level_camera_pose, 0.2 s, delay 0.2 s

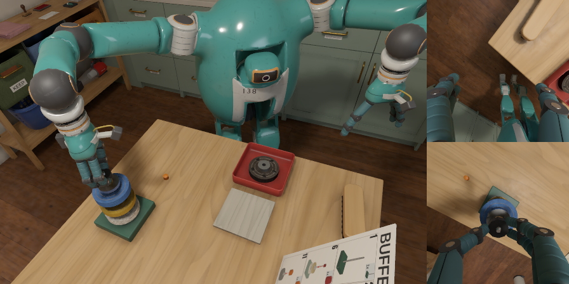R -296 499 416, 1 100 1, 15 0 -99, 26, tips 0 -22 145, 12 20 146, -12 22 146. L 380 540 569, 0 100 0, -98 0 -22, 126, tips 0 75 145, 12 -74 147, -12 -74 147. Base. Camera 690, -6 71 71, 100 8 0
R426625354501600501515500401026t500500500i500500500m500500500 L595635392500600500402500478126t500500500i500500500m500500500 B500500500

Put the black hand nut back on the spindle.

R426626354501600501515500401011t500512496i500491497m500490497
